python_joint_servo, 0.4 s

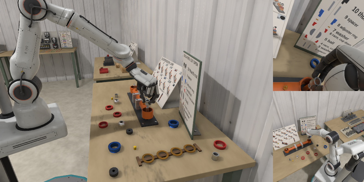R joints 13 12 115 -55 35 63, 613 -191 137, -1 0 -100, 65 -76 0, 16, tips 22 47 177, 34 85 178, 9 85 179, -14 61 79, -31 59 72. Torso joints 529. Base. Camera 115 -902 549, 48 79 -38, 85 -53 -3
arm.servo_j([0.224, 0.212, 2.010, -0.960, 0.608, 1.106])
arm.gripper.move(0.016)
arm.move_thumb(0.022, 0.047, 0.177)
arm.move_index(0.034, 0.085, 0.178)
arm.move_middle(0.009, 0.085, 0.179)
arm.move_ring(-0.014, 0.061, 0.079)
arm.move_little(-0.031, 0.059, 0.072)
torso.move(0.529)
base.move(0.000, 0.000, 0.000)

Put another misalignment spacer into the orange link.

arm.servo_j([0.223, 0.255, 2.034, -1.041, 0.556, 1.228])
arm.gripper.move(0.001)
arm.move_thumb(0.021, 0.056, 0.175)
arm.move_index(0.033, 0.082, 0.177)
arm.move_middle(0.009, 0.080, 0.177)
arm.move_ring(-0.014, 0.061, 0.080)
arm.move_little(-0.030, 0.059, 0.073)
